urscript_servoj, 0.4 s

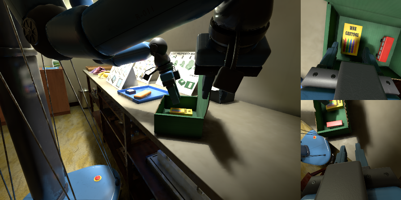R joints 24 29 79 40 -112 -89, 583 -295 190, 12 60 -79, 98 -20 0, 24. L joints -27 13 89 -6 -81 15, 549 4 77, 37 -7 -93, -20 -98 0, 62. Torso joints 738. Base. Camera 457 -604 272, -3 95 -32, 100 3 0
servoj([0.4233, 0.5052, 1.3799, 0.7043, -1.9521, -1.5455]) # right
rq_move(190) # right
servoj([-0.4701, 0.2203, 1.5545, -0.1063, -1.4078, 0.2701]) # left
rq_move(87) # left
set_torso([0.738])
set_base([0.000, 0.000, 0.0000])

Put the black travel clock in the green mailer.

servoj([0.4230, 0.5040, 1.3833, 0.7046, -1.9533, -1.5438]) # right
servoj([-0.4141, 0.1142, 1.8250, -0.1278, -1.6522, 0.0658]) # left
